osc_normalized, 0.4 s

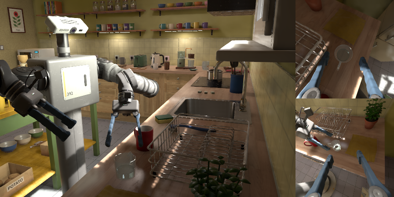R 502 -378 221, 56 47 -68, 64 -77 0, 83. L 566 -187 113, 30 -47 -83, -85 -53 0, 105. Camera 1104 -815 492, -55 80 -25, 83 56 -1

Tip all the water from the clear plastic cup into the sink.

[0.000, 0.000, 0.000, 0.000, 0.000, 0.000, -0.33, 0.080, -0.097, -0.290, 0.000, 0.000, 0.000, -0.69]
